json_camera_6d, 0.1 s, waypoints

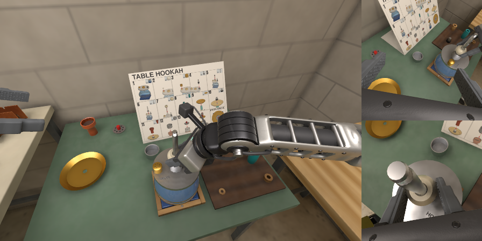R -13 95 442, -53 36 77, 51 -59 63, 46. L -290 -21 305, 58 2 81, 71 49 -51, 110. Base. Head 0 43. Camera 559, 0 -73 -68
{"right": {"position": [-0.013, 0.095, 0.442], "rotation": [-0.679, -0.723, -0.128, 0.509, -0.589, 0.628], "gripper": 0.046}, "left": {"position": [-0.290, -0.021, 0.305], "rotation": [0.405, -0.874, -0.267, 0.707, 0.485, -0.514], "gripper": 0.110}, "base": [0.000, 0.000, 0.000], "head": [-0.001, 0.752]}

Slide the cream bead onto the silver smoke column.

{"right": {"position": [-0.013, 0.094, 0.442], "rotation": [-0.679, -0.723, -0.128, 0.509, -0.589, 0.628], "gripper": 0.059}, "left": {"position": [-0.290, -0.022, 0.305], "rotation": [0.405, -0.875, -0.267, 0.704, 0.484, -0.519], "gripper": 0.110}, "base": [0.000, 0.000, 0.000], "head": [-0.003, 0.751]}
